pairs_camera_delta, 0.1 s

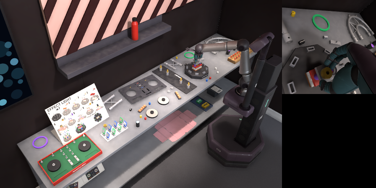R 508 -305 2502, 1 75 66, 22 -64 73, 33, tips 15 23 124, 23 71 125, 6 70 125, -10 41 64, -21 39 58. Base. Camera 1588, -1 -75 -67

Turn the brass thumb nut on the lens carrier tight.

position x=+0 y=+1 z=-2 rotation rx=+0.2 ry=-26.7 rz=-23.4 grip=+1 thumb thumb_x=+0 thumb_y=+0 thumb_z=+0 index index_x=+0 index_y=+0 index_z=+0 middle middle_x=+0 middle_y=+0 middle_z=+0 ring ring_x=+0 ring_y=+0 ring_z=+1 little little_x=+0 little_y=+0 little_z=+0
